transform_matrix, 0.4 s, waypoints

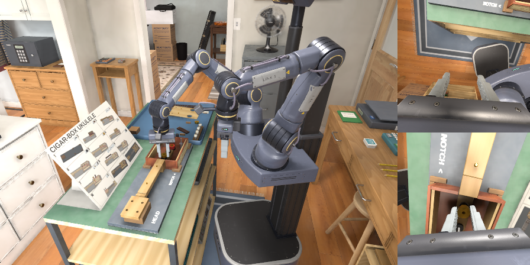R 515 52 921, 0 0 -100, 100 -5 0, 26. L 301 330 1116, 0 0 -100, -30 -96 0, 58. Base. Camera 480 1031 1606, -11 -85 -51, -99 14 -2
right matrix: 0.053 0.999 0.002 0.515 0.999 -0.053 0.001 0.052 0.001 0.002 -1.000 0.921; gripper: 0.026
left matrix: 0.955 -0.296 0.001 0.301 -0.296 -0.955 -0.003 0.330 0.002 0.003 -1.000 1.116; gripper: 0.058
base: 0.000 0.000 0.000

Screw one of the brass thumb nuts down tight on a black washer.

right matrix: 0.065 0.998 0.003 0.515 0.998 -0.065 0.001 0.052 0.001 0.003 -1.000 0.915; gripper: 0.000
